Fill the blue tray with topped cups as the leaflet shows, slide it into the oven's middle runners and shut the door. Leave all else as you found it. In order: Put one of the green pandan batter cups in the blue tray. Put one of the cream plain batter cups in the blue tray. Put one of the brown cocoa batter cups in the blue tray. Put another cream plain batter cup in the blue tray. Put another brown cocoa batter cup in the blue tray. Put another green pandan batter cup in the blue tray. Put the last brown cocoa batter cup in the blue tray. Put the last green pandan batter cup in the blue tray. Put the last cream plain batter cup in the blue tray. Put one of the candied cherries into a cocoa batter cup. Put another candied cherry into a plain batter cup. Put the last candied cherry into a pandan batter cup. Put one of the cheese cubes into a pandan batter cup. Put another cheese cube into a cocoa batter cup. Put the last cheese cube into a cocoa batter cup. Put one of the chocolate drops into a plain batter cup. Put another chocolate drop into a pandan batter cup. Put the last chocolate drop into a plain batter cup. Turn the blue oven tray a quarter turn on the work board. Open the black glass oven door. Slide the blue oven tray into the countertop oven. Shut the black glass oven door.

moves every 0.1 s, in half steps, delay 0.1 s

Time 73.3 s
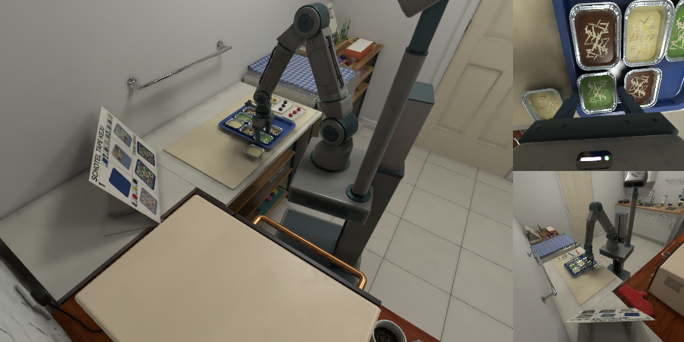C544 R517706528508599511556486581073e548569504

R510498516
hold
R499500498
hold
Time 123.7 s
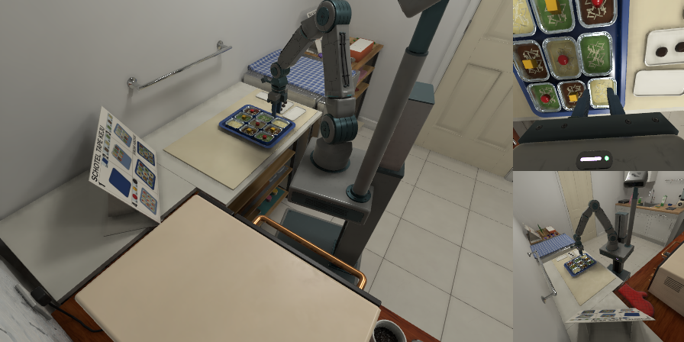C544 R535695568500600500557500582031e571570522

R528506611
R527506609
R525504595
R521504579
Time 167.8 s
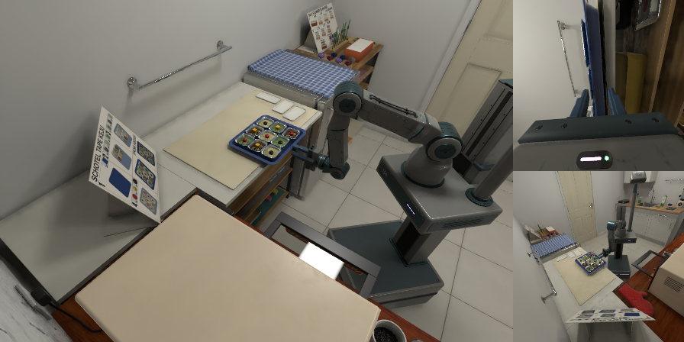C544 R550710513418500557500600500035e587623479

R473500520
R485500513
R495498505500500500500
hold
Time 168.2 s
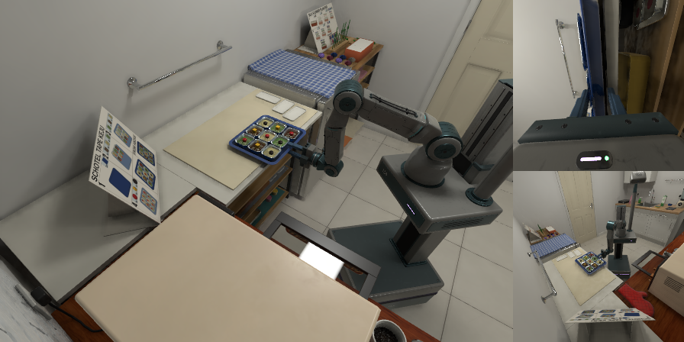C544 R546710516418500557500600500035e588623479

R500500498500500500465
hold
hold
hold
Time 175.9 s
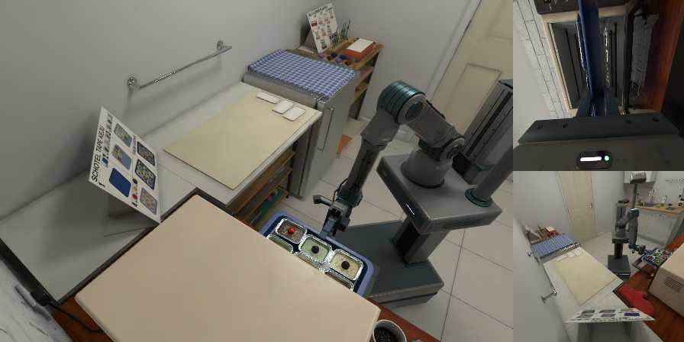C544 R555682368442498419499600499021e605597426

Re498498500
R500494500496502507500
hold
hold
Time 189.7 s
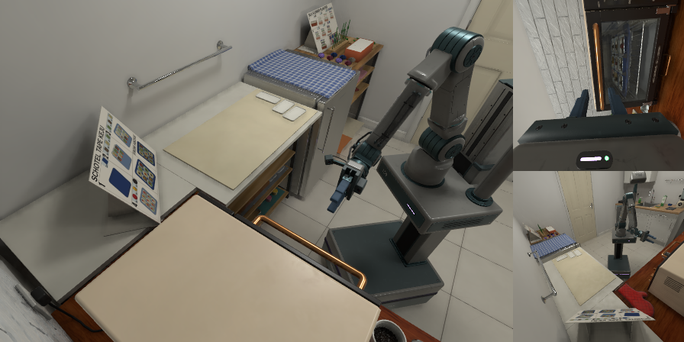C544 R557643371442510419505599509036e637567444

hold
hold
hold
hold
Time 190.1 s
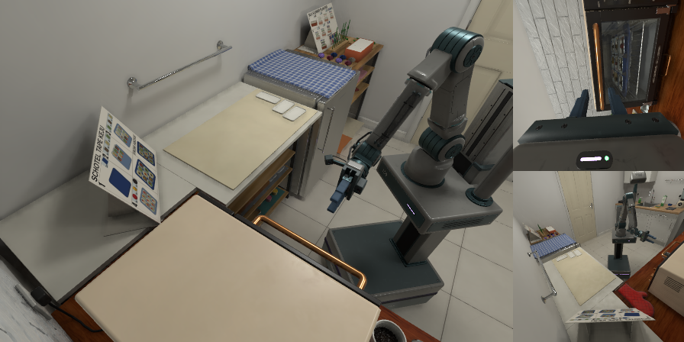C544 R557643371442510419505599509036e637567444

done
